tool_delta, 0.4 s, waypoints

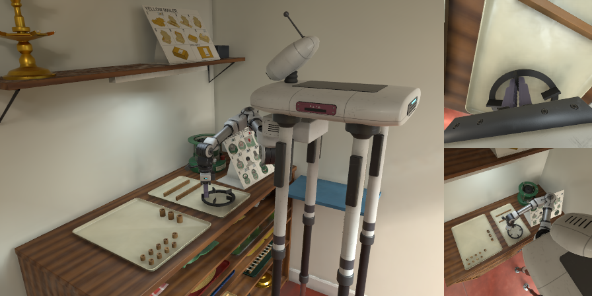R -88 709 1447, 0 100 -1, -5 1 100, 6. Base. Camera 1613, -1 31 95, 100 2 0

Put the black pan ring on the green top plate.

R557613417499499494494 B500500500
